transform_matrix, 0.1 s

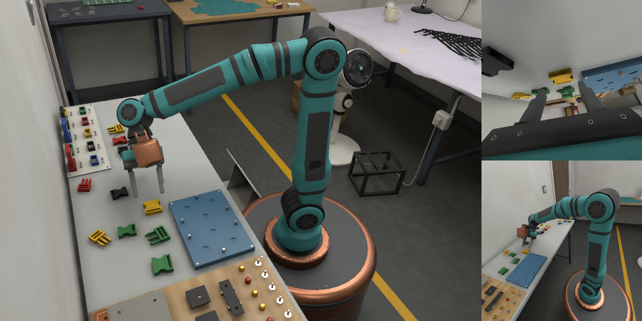R 553 -228 897, 35 61 -71, -87 49 -1, 61. Base. Camera 1007 482 1632, -61 -51 -60, -66 75 4
matrix: -0.343 -0.870 0.354 0.553 -0.621 0.493 0.609 -0.228 -0.705 -0.011 -0.710 0.897; gripper: 0.061
base: 0.000 0.000 0.000

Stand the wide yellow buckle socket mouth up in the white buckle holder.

matrix: -0.317 -0.888 0.334 0.553 -0.620 0.461 0.635 -0.223 -0.717 -0.006 -0.697 0.886
